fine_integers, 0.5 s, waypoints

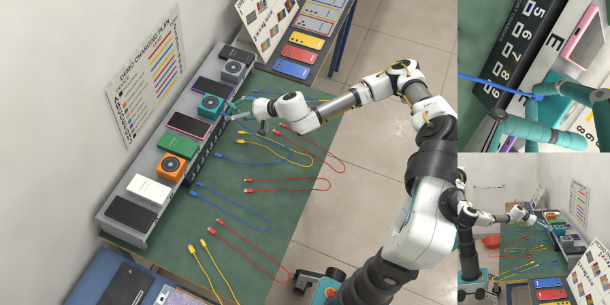R 679 -322 129, 82 1 -58, 58 0 82, 35, tips 0 53 154, 13 -4 196, -4 -1 196. Base. Camera 223 572 1385, 25 -49 -83, -90 -44 -1
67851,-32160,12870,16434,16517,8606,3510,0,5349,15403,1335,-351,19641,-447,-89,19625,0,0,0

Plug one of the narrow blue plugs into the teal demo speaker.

68268,-32658,12768,16405,16439,8606,3257,0,5348,15397,909,150,19703,206,494,19575,1,18,1
